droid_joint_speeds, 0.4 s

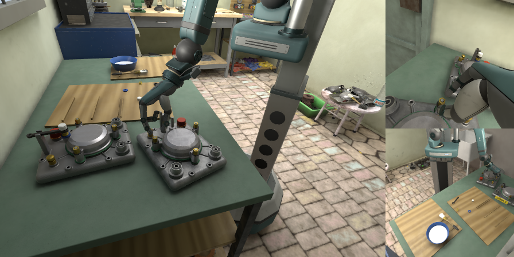R joints -76 53 108 -26 39, 173 584 901, -32 31 -90, 70 71 0, 10, tips 15 29 124, 15 65 125, 6 43 73. Torso joints 747. Base. Camera -133 946 1251, 38 -71 -59, -86 -50 6

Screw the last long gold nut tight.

[0.00, -0.12, 0.18, -0.06, 0.01, 0.89, 0.000, 0.000, 0.000, 0.000, 0.000, 0.000, 0.000, 0.000, 0.000, 0.000, 0.000, 0.000, 0.000]
